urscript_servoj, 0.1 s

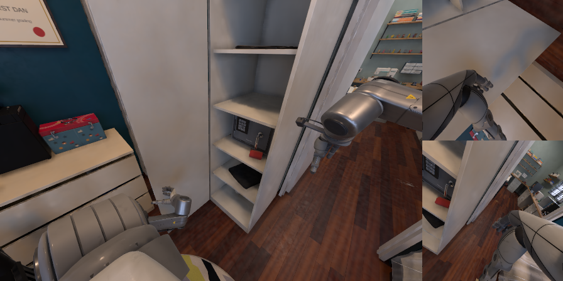R joints 98 30 -69 83 -115 86 -107, 649 78 1077, 0 0 -100, 100 0 0, 104, tips 9 -10 133, 25 112 135, 7 113 135, -11 113 131. L joints -14 42 -24 87 -25 -90 25, 265 671 645, -62 75 -23, -77 -53 37, 104, tips 9 10 133, 25 -112 135, 7 -113 135, -12 -113 132. Torso joints 686. Camera 117 66 1409, 59 60 -54, 71 -70 0
servoj([1.7074, 0.5173, -1.2084, 1.4401, -2.0106, 1.4972, -1.8659]) # right
rq_move(0) # right
set_thumb([0.009, -0.010, 0.133]) # right
set_index([0.025, 0.112, 0.135]) # right
set_middle([0.007, 0.113, 0.135]) # right
set_ring([-0.011, 0.113, 0.131]) # right
servoj([-0.2470, 0.7386, -0.4140, 1.5157, -0.4432, -1.5719, 0.4319]) # left
rq_move(0) # left
set_thumb([0.009, 0.010, 0.133]) # left
set_index([0.025, -0.112, 0.135]) # left
set_middle([0.007, -0.113, 0.135]) # left
set_ring([-0.012, -0.113, 0.132]) # left
set_torso([0.686])

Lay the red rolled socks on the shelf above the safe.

servoj([1.7071, 0.5167, -1.2085, 1.4388, -2.0107, 1.4966, -1.8664]) # right
servoj([-0.2379, 0.7345, -0.4110, 1.5279, -0.4408, -1.5743, 0.4278]) # left
rq_move(13) # left
set_thumb([0.010, 0.004, 0.134]) # left
set_index([0.025, -0.108, 0.136]) # left
set_middle([0.007, -0.109, 0.135]) # left
set_ring([-0.012, -0.109, 0.132]) # left
